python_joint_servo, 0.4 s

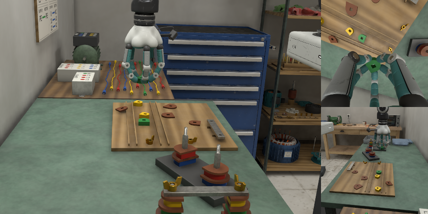R joints 3 36 98 -1 46 -65, 617 -32 186, 0 -1 -100, 47 88 -1, 31, tips 0 -25 147, 21 -7 146, 12 17 146, -14 20 147, -22 -7 147. Torso joints 763. Base. Camera 671 1071 451, -9 -95 -31, -100 9 4
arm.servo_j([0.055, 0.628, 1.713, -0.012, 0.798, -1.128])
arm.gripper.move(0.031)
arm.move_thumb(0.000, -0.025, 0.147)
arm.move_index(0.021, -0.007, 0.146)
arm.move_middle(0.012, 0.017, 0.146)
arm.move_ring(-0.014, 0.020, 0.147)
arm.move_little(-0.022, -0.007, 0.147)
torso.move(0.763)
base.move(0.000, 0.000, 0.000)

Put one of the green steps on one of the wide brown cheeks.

arm.servo_j([-0.152, 0.527, 1.880, -0.004, 0.739, -0.769])
arm.gripper.move(0.016)
arm.move_thumb(0.000, -0.013, 0.141)
arm.move_index(0.010, -0.005, 0.142)
arm.move_middle(0.002, 0.006, 0.139)
arm.move_ring(-0.006, 0.007, 0.139)
arm.move_little(-0.005, 0.000, 0.138)
